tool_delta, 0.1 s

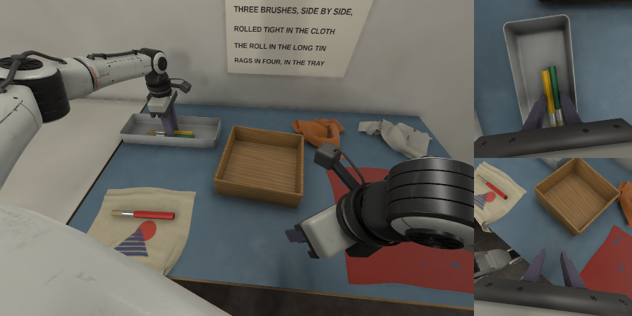R 128 403 174, -15 94 31, 89 0 45, 39. L -228 508 575, 0 100 0, -7 0 -100, 34. Base. Head 25 48. Camera 524, 0 74 67, 100 0 0

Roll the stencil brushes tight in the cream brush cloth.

R500500500 L500499492500500500498 E501500
